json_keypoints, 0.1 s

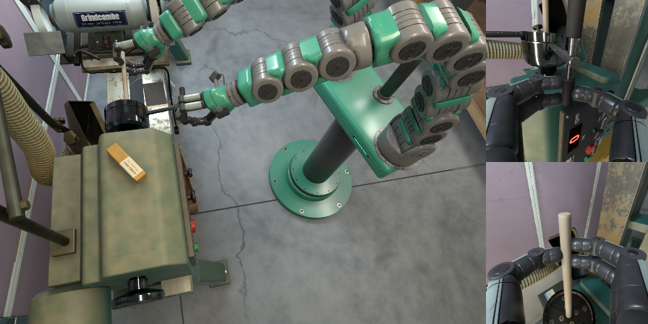R 857 -300 186, 81 -12 -57, -56 13 -82, 6, tips 0 -13 129, 12 11 131, -12 10 130. L 777 -46 222, 79 -25 -55, -54 14 -83, 8, tips 0 14 128, 12 -11 130, -12 -12 130. Camera 897 375 897, -28 -33 -90, -88 46 10
{"right": {"points": [759.9, -285.4, 254.8, 864.5, -301.9, 196.8, 849.6, -298.5, 175.1], "thumb": [0.0, -12.9, 129.0], "index": [11.5, 11.1, 130.7], "middle": [-11.5, 10.3, 130.4]}, "left": {"points": [682.0, -15.9, 288.4, 769.9, -44.2, 210.5, 784.8, -47.9, 233.6], "thumb": [0.0, 13.5, 128.3], "index": [11.5, -10.9, 129.9], "middle": [-11.5, -11.6, 129.9]}}

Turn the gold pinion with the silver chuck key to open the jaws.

{"right": {"points": [759.9, -285.5, 254.7, 862.7, -301.6, 194.1, 851.5, -299.0, 177.7], "thumb": [0.0, -3.1, 123.2], "index": [11.5, 2.4, 125.9], "middle": [-11.5, 1.8, 125.7]}, "left": {"points": [678.8, -16.7, 289.4, 769.0, -44.7, 214.7, 779.7, -47.4, 231.4], "thumb": [0.0, 2.0, 122.4], "index": [11.5, -0.2, 124.1], "middle": [-11.5, 0.1, 123.2]}}
